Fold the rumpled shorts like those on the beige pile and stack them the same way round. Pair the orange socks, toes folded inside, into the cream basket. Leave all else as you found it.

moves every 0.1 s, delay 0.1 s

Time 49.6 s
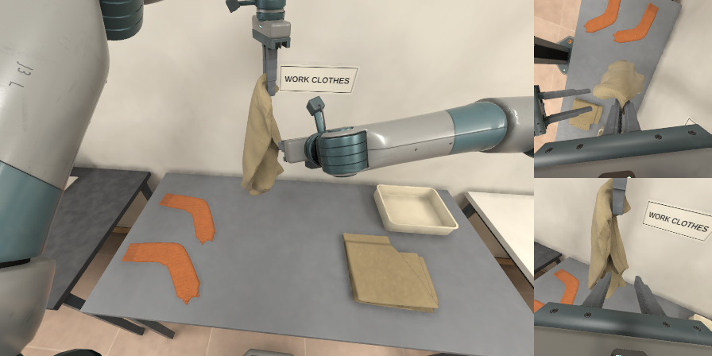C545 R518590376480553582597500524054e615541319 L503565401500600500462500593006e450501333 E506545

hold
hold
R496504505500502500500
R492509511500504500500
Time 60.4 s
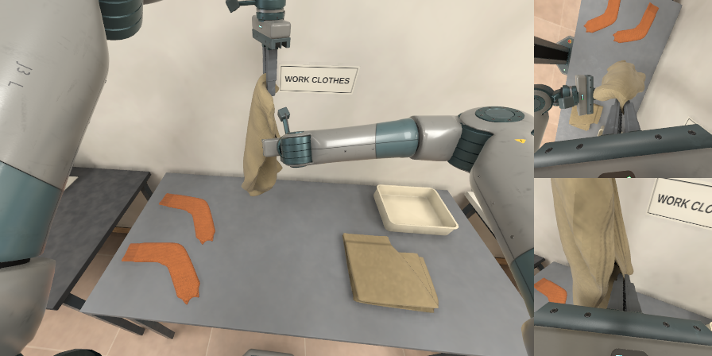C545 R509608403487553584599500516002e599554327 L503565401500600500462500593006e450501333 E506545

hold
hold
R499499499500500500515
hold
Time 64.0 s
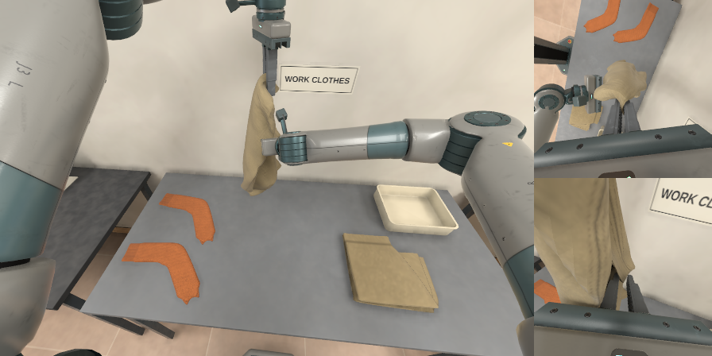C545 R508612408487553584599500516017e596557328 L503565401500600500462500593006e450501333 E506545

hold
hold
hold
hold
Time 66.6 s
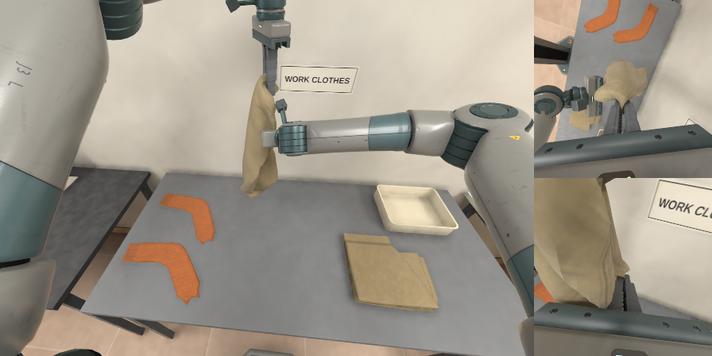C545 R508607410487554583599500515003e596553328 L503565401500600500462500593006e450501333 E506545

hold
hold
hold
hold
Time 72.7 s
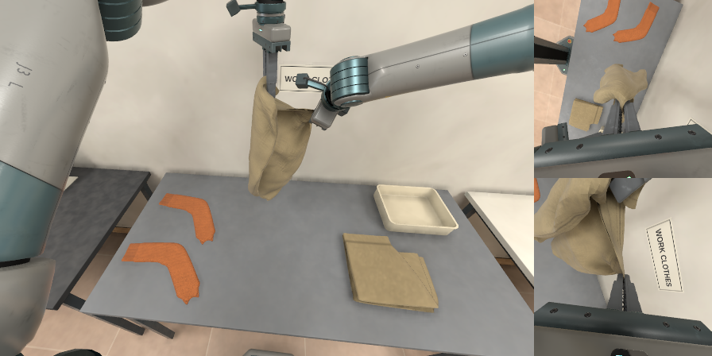C545 R540580401501564577543431558003e609507311 L503566401500600500462500593006e449501333 E506545

R503472494499490482500 L498500498
R500472494499490483500
R499473495499491483500e483473490 L499500498
R498474495500491484500e477468488
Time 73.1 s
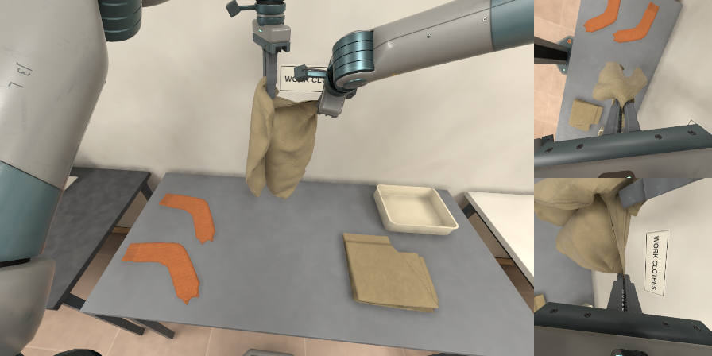C545 R541570400505564576521425562003e606498307 L503567401500600500462500593006e449501333 E506545

R499481496500494488500e480474490
Re488486495
hold
hold
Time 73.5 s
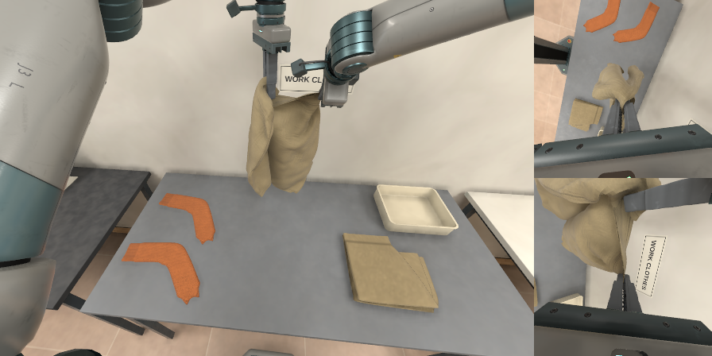C545 R541565399508564577506423563003e600488303 L503567401500600500462500593006e450501333 E506545

hold
hold
R499498498
hold
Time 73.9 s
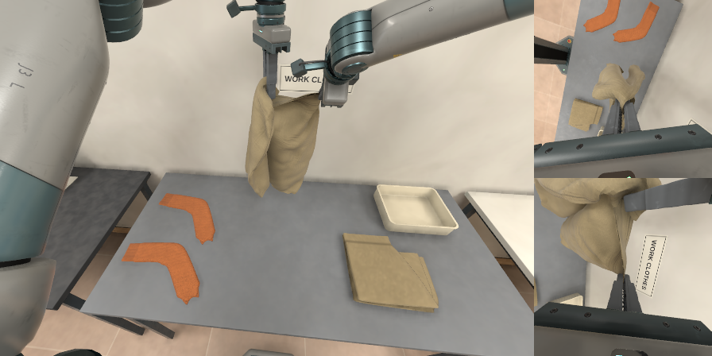C545 R541565399508564576506423564003e600488302 L503567401500600500462500593006e449501333 E506545

hold
hold
hold
L499499498
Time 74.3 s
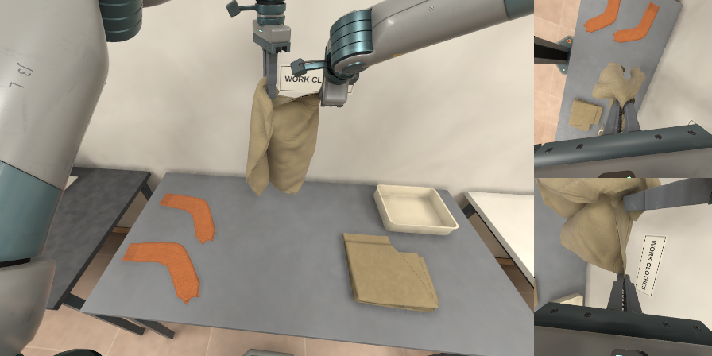C545 R541565399508564577506423564003e600488303 L503567401500600500462500593006e449501333 E506545

hold
hold
hold
hold
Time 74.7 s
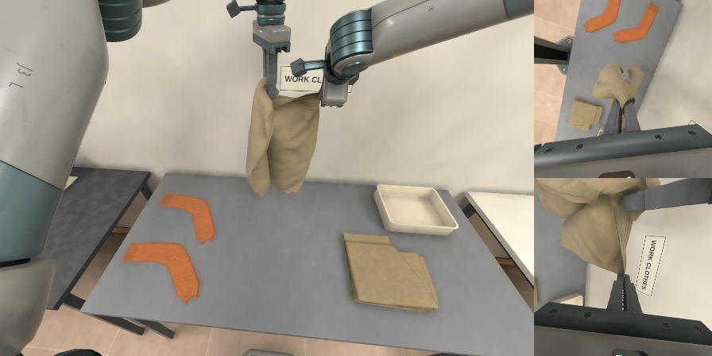C545 R541565399508564577506423564003e600488302 L503567401500600500462500593006e449501333 E506545

hold
hold
hold
hold
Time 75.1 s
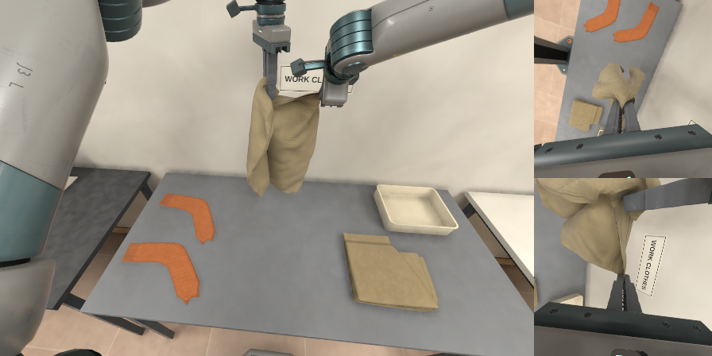C545 R541565399508564577506423564003e600488303 L503567401500600500462500593006e449501333 E506545

hold
hold
hold
hold
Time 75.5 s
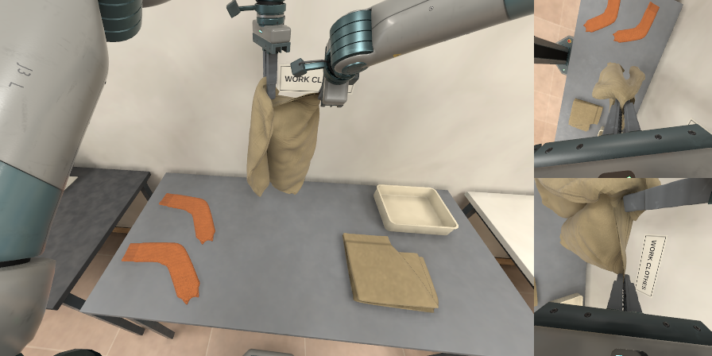C545 R541565399508564577506423564003e600488303 L503567401500600500462500593006e449501333 E506545

hold
hold
hold
hold
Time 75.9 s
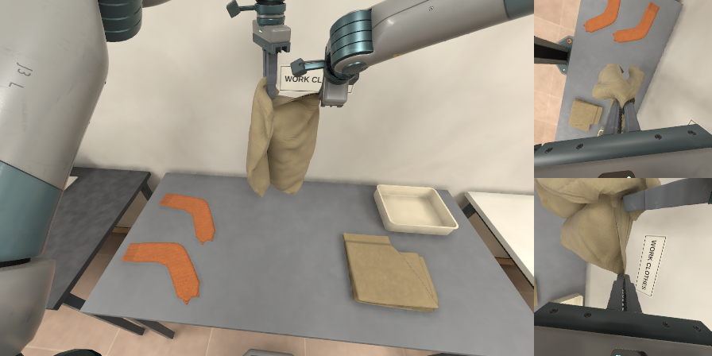C545 R541565399508564577506423564003e600488303 L503567401500600500462500593006e449501333 E506545

hold
hold
hold
hold
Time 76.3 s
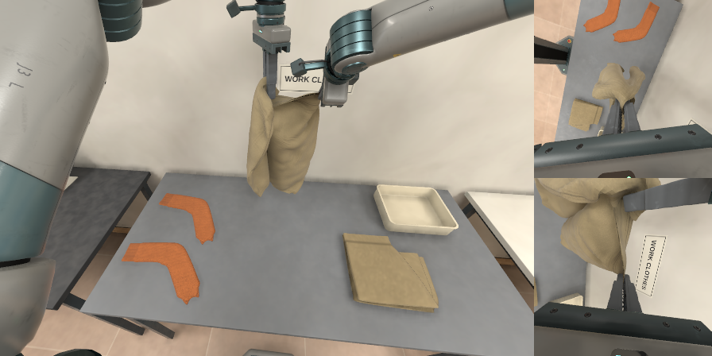C545 R541565399508564577506423564003e600488303 L503567401500600500462500593006e449501333 E506545

hold
hold
hold
hold
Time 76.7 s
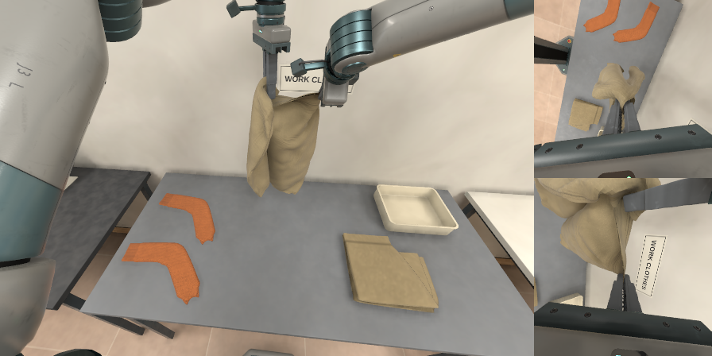C545 R541565399508564577506423564003e600488303 L503567401500600500462500593006e449501333 E506545

hold
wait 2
R499496498499503504500 L500508498
R500493498499506508500 L501518498
R500490498498508511500 L502526498
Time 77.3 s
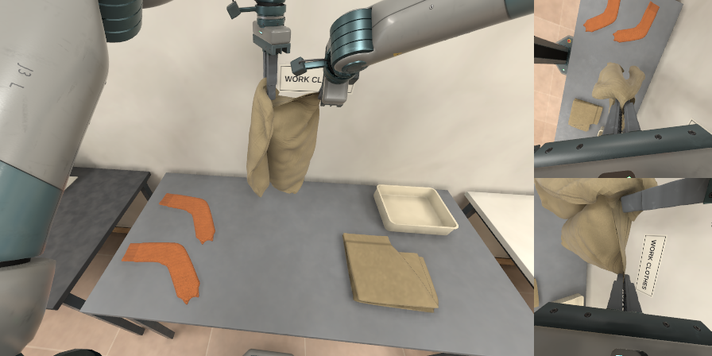C545 R541564399508565576509424564003e600488303 L503568401500600500462500593006e449502333 E506545

R500490498498509511500 L502527498500500500513e503513507
R499492498 L500520498
L498512498500500500519
L497506498
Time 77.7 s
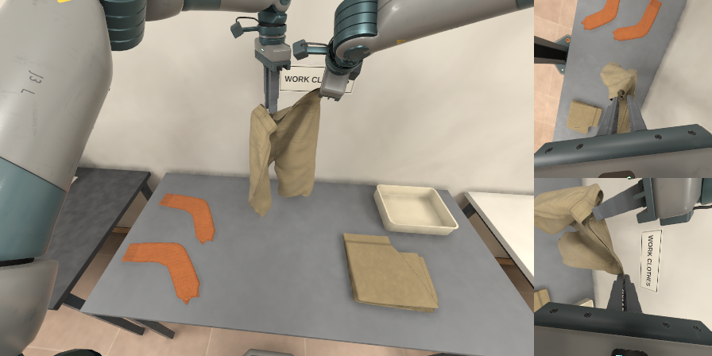C545 R541562399507567574523427564003e601488302 L504577401500600500462500593033e448504335 E506545

L497504498500500500519
L497504498
R499498498500501501500 L495503498501501500500
R498494498500502502500 L486500498502506501500
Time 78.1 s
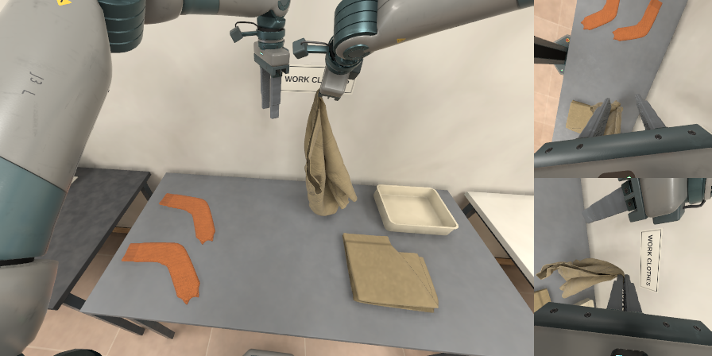C545 R541562399508567574524427564003e601488302 L503579401500600500462500593057e448505335 E506545

R497490498500503504500 L475496498504512501503
R496486497499504505500 L467493497505517501500
R496485497499504505500 L463491497506519501500e464489493
R495485497499505505500 L463491497506519501500e465490492
